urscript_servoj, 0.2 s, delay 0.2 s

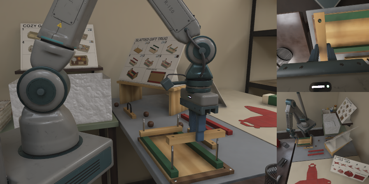R joints 49 19 -15 125 8 36 -25, 245 -350 118, 0 0 -100, 70 71 0, 21. Torso joints 605. Base. Camera -311 -479 350, 86 47 -20, 48 -88 -2
servoj([0.8511, 0.3401, -0.2658, 2.1817, 0.1413, 0.6351, -0.4360])
rq_move(207)
set_torso([0.605])
set_base([0.000, 0.000, 0.0000])

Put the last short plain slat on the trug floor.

servoj([0.8603, 0.3606, -0.2591, 2.1902, 0.1534, 0.6053, -0.4500])
rq_move(254)
set_base([0.000, 0.000, -0.0003])
